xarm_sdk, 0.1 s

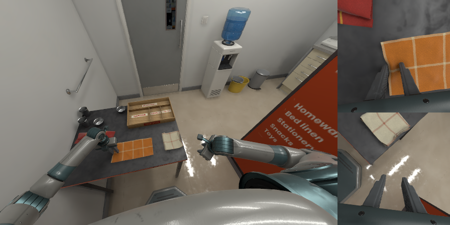R 359 -279 940, 34 0 -94, 60 -77 22, 40. L 511 308 813, 0 -3 -100, 0 -100 3, 29. Base. Head -12 50. Camera 128 -17 1634, 62 -13 -77, -21 -98 0
right.set_servo_cartesian([359.2, -278.6, 940.4, 167.0, -15.3, 41.4])
right.set_gripper_position(265)
left.set_servo_cartesian([510.7, 308.3, 812.9, 178.3, 0.1, -0.1])
left.set_gripper_position(192)
base.move(0.0, 0.0, 0.0)
head.move(-12.0, 50.2)

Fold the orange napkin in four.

right.set_servo_cartesian([359.4, -278.3, 940.5, 167.0, -15.3, 41.4])
left.set_servo_cartesian([509.6, 303.4, 810.1, 178.5, 0.2, -0.1])
left.set_gripper_position(154)
base.move(0.1, 0.1, 0.0)
